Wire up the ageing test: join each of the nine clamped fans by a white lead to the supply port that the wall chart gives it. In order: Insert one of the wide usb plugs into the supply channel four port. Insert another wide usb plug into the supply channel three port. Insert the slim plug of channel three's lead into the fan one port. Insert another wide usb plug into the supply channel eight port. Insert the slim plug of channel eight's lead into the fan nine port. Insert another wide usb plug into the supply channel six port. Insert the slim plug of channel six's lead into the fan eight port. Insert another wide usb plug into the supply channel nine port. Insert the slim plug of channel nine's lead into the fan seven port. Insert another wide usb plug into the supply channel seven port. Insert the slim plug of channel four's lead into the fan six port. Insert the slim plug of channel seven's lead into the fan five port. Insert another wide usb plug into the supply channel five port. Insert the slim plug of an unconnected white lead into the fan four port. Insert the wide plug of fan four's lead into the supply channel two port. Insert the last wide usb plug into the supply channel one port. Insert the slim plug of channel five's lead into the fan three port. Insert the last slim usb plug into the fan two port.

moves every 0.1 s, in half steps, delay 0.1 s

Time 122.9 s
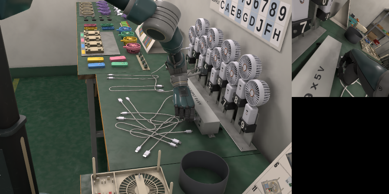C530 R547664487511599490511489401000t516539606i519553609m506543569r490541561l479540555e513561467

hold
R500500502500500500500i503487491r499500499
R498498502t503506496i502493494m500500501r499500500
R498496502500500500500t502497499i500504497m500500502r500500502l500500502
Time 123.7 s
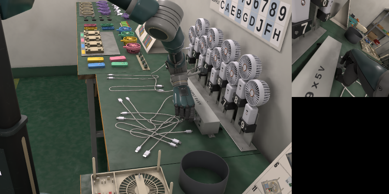C530 R547664488512599490511489401009t517530607i518564607m506543573r490541564l478540558e513560467

R492486497t500500499r500499501l500499501
R485472493500498498500i500499500r500499501
R464456473502494494500i500499500
R448452447509486491500t500501500l501500500
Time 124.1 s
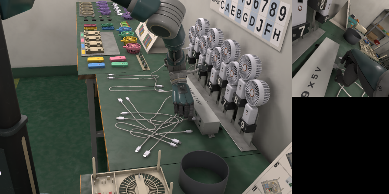C530 R545660487513599491512489401012t518528606i517566608m506543574r490540565l478539559e514557465

R467482421517474485500
R493520411521468484500t500502500i500497500
R503538440515478491500t500502499i500497499
R500536480t501510496i502491496m500500498r500500498l500500498
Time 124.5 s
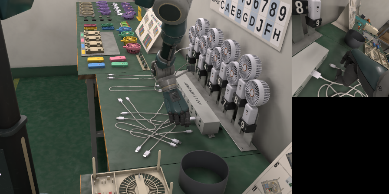C530 R541659471523597506530498405009t518529606i518564608m506543574r490540566l479539559e518543454

R498522500t500501500i500499500m500501500r500500501l500500501
R498508502500500500500t500506498i501494498m500500499r500500499l500500499
Rt499497502i499503502m500500501r500500501l500500501
hold
